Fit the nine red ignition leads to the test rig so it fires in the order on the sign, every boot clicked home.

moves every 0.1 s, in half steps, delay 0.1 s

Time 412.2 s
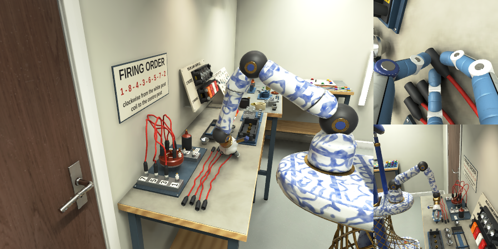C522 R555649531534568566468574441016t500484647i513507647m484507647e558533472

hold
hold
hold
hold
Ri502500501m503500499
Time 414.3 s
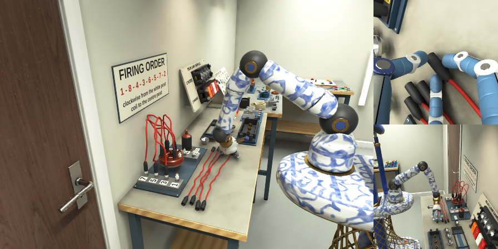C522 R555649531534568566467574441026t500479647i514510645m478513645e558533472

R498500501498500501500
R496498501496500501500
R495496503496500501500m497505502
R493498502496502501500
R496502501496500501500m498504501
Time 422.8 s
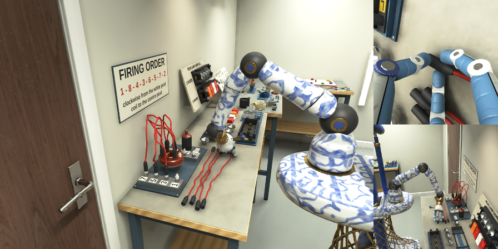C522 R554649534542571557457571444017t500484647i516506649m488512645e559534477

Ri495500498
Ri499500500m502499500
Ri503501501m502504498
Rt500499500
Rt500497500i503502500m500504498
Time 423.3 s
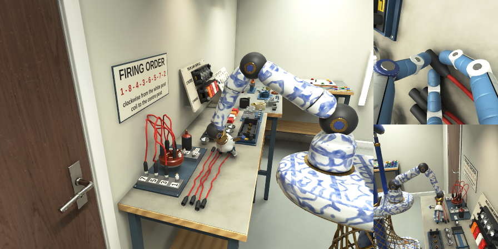C522 R554650534542571557457571444016t500484647i515505649m484507647e559534477

R500498500t500496500i503502500m499504499
Rt500495500i506504500m497506499
R500492500t500495500i507506499m494506500
R500486500i504505498m493504501
R496476493500496500500i501503498
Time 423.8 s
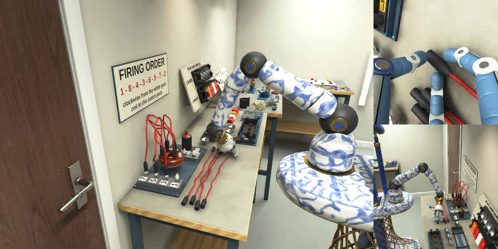C522 R554648534542571557457571444029t500478647i521510648m481514645e560534477

R491468481500492500500i499501499m497499501e513472489
R483462466500486500500m500498501
R479458457501482498500i499500500m502498500
R479462457501482498500i499500500m503498500
R483470466500486500500
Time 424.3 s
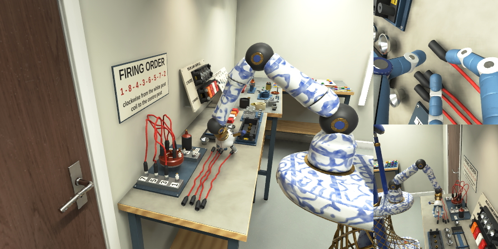C522 R550640526535571561464571439032t500477647i521511647m478513647e563526472

R490484483500492500500
hold
hold
R500500500
hold
R504506507
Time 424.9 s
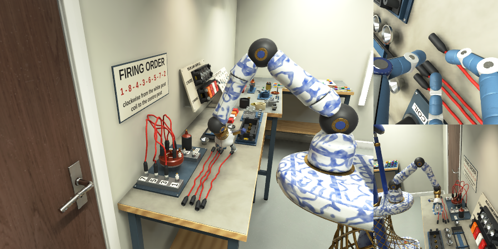C522 R548637523532570563467571438030t500477647i520511647m480512647e564523468

R509512519498504499500
R517522534498506501500
R523530544499508502500
R525532544499508502500
R519532537499506502500
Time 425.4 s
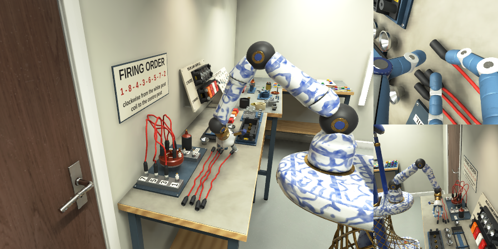C522 R552641529534571561464570438030t500477647i520511647m480512647e563526472

R514528523
R507526510
R501520502500500500500
R500516500
R500508500
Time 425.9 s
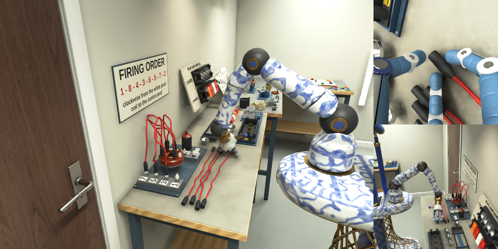C522 R554648535536572560462570439030t500477647i520511647m480512647e561531477

hold
hold
Rt500508500i490496500m509496500
Ri489495500m511495500
hold
hold
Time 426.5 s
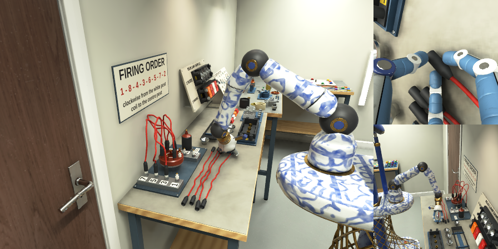C522 R554649535536572560462570439019t500482647i515508647m485509647e561532477

Ri494499499
Rm506499498
hold
hold
hold
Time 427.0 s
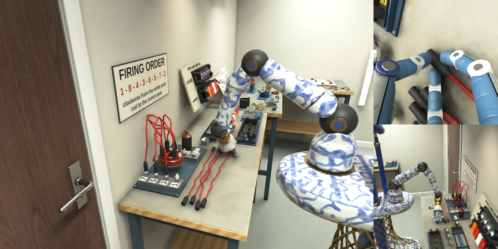C522 R554649535536572560462570439015t500485647i515507649m486507648e561532477

R499494502
R499484504
R500466506
R499448510498496501500
R498426514496490501500
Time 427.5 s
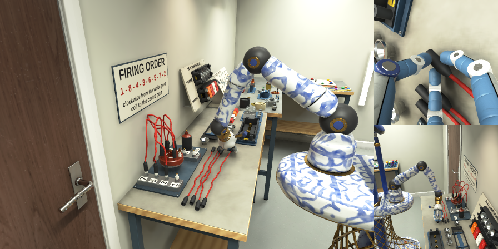C522 R554645536536572560462570439015t500485647i515507649m486507648e562530476

R499410516496484501500
R497402518495476503500
R492404514495472503500
R480420505496470501500
R460444493498470501500
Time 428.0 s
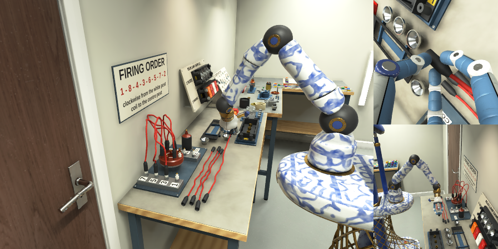C522 R553621539522575562474566430015t500485647i515507649m486507648e577512473

R438474476499468502500
R421496463499468502500
R411510454500468500500
R405516452502468501500
R404520450504468501500
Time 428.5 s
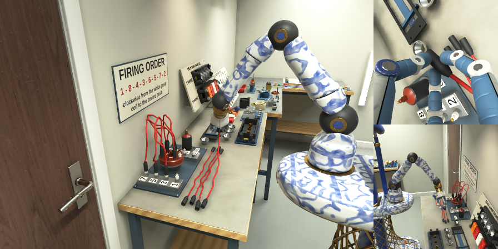C522 R534618531504575566494566425015t500485647i515507649m486507648e580509468

R406518450504468501500
R410520451506468502500e465526490
R415524457506470502500
R427530463506476502500
R446534472506480502500
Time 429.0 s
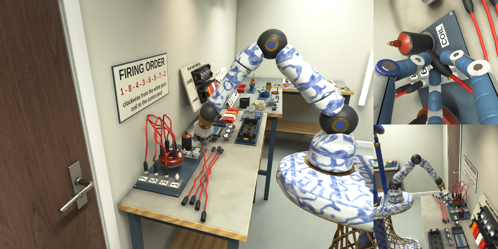C522 R510623519486572568514569429015t500485647i515507649m486507648e570515465

R469532483504488501500
R486526492
R497514497500498500500
R500504500
hold
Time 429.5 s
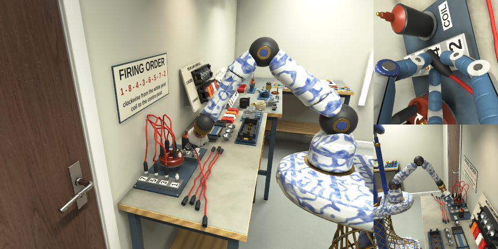C522 R504629516481571568519571432015t500485647i515507649m486507648e563521463

hold
hold
hold
R501508498508500502500
R502518499517500505500
R503522497527500506500
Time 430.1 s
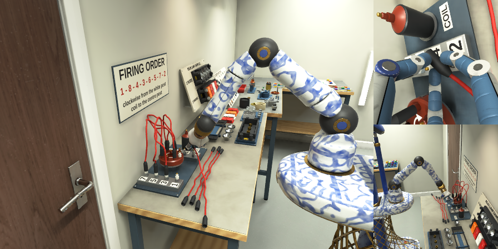C522 R504630516480568570518573435015t500485647i515507649m486507648e563522463

R503520497531500509500
R502518494531500509500
R501518496527500508500
R501514498517500505500
R501506498t500502499
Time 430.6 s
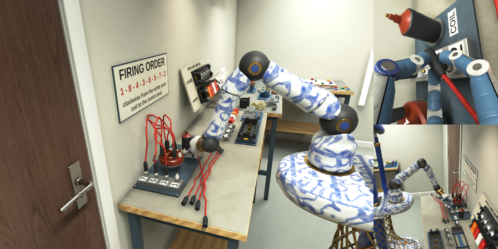C522 R504634516476548585513588454015t500483648i514506649m487505648e554531455

Rt500505498m504500499
R502502501501500498500t500507497i496499499m503499499
Rt500508496
Rt500510495
Rt500511494i496498498
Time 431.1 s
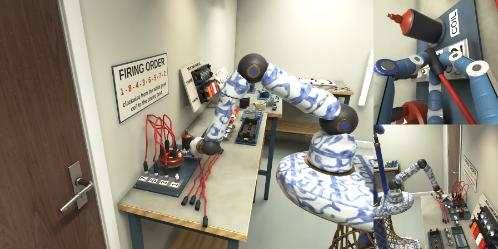C522 R504634516475546585513589456014t500483647i513507649m487506648e553533454

R501502498
Rt500508496i484491491m514493492
Rt500519490i470483478m528485480
Rt500529481i460478463m538479465
Rt500531480
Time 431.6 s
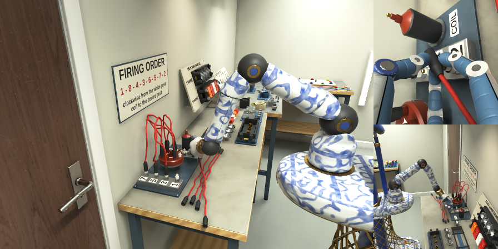C522 R504635515476546585513589456011t500484646i511506648m489505647e553533454

R500498500
R500492500t500530480m536481467
R500480500498500501500m536480467
R499464504491502504500t500529481
R499452510482504503500
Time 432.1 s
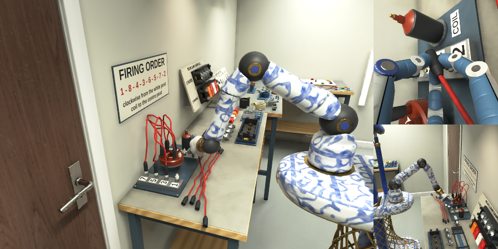C522 R504632515475547585512588455010t500485646i511506648m489505647e554532454

R497444518472508504500
R495442526460510507500
R492444537452512509500
R488448542447514510500
R487452546445516509500
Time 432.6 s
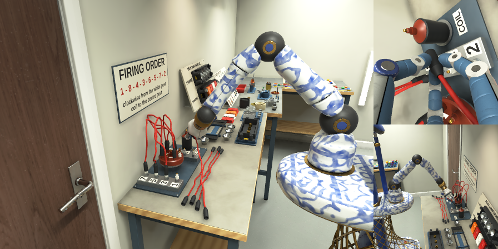C522 R503619522479570568503570429010t500485646i511506648m489505647e567517462

R487456546445516509500i462477464
R486460548446518507500
R485466546445518505500
R485472546445520503500
R485478546446520501500
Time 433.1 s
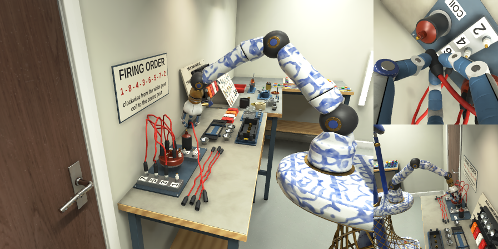C522 R500609532482593532486530406010t500485646i511506648m489505647e579517483

R485486544450518500500
R486496542456514500500
R489508538465512500500
R491516533475510499500
R493518523486506498500
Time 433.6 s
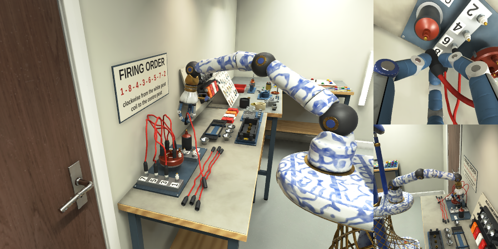C522 R496607542484599498473493404010t500485646i511506648m489505647e576537500

R495516511494502498500
hold
R499502502
hold
hold
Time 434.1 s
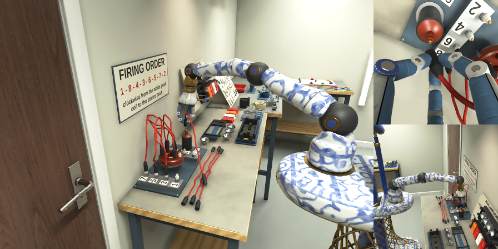C522 R496610544485599493471489405010t500485646i511506648m489505647e572547502

hold
R504510501498500499500
R508522500496500499500
R508528500496500499500
R506526502496500499500
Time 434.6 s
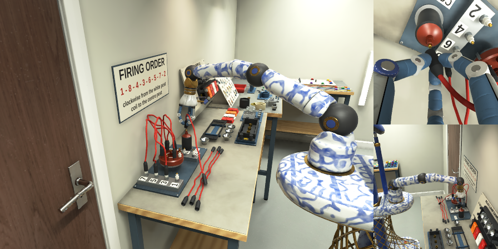C522 R496613544485599492471488405010t500485646i511506648m489505647e572548503

R501522502501500498500
R498520506505500495500
R498514508508500494500
R499512510510500493500
hold
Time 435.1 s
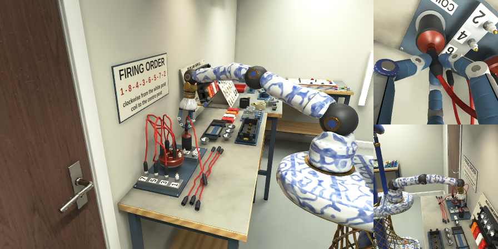C522 R497617545488599494471491405010t500486646i511506647m489505646e570551503

R500510508i463476465m536478467
hold
hold
hold
hold
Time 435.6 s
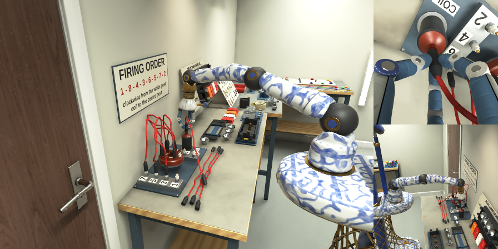C522 R496617545490599496471493405010t500486646i510506647m489505646e569551502

hold
hold
R501518511
R501526513i464476466
R501534513
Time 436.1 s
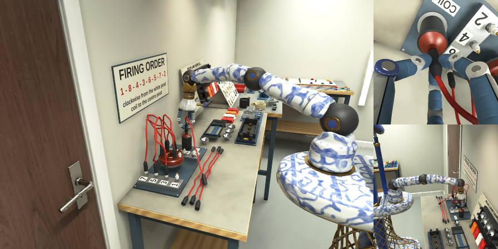C522 R496618545489599496471493405010t500486646i510507647m489505646e569552502

R501538513i463478465m537480466
R501536511
hold
hold
hold
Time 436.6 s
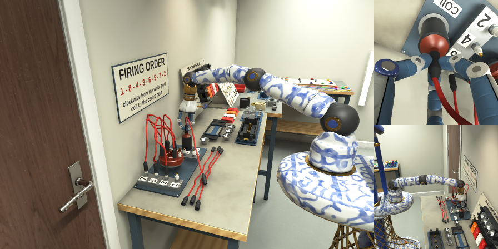C522 R497620546489599496471493405009t500486645i508508645m488504646e569553502

hold
R500518506t500526483i467478471m536482470
R499508504t500523486i471480476m532484475
R498500501t500521488i473482480m530486479
R498492501t500519490i475483482m528487482
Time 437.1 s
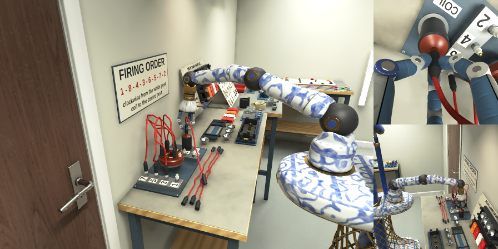C522 R496620546490599496471493405010t500485646i508507646m488504646e569552502

R499490502t500518490i476484483m526488483
R499492502t500518491i477485484m525489484
Rt500517491m524489485
Ri478486485m523490485
Rt500513494i483489490m518492490
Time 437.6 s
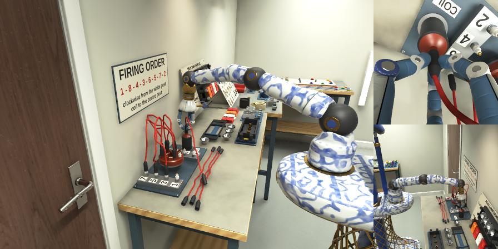C522 R496619546490599496470494405011t500484647i509507647m487504647e569552502

Rt500505498i494496497m506497497
Rt500499500i501500500m499500500
Rt500499500i501501500m499501500
Rt500498499i501501499m499501499
Rt500498499i501500499m499501499
Rt500495500i505502499m494504500
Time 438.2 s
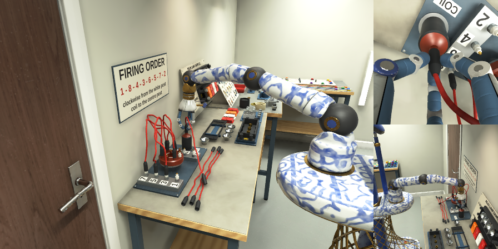C522 R496618546490599497470494405016t500482647i512509648m486505647e569551502

Rt500494500i509504499m494505500
Rt500497500i508503499m495505500
Ri505502500
hold
hold
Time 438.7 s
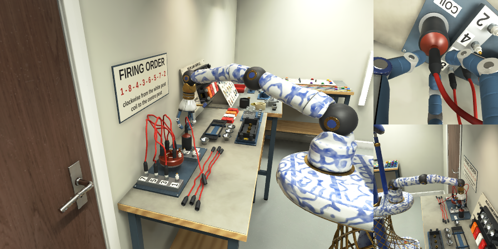C522 R496618546490599497470494405030t500477646i520512646m480511647e569551502

Rm501501500
R501492502
R504484507
R512468518501502502500
R520458526501504504500
R535450531499512504500
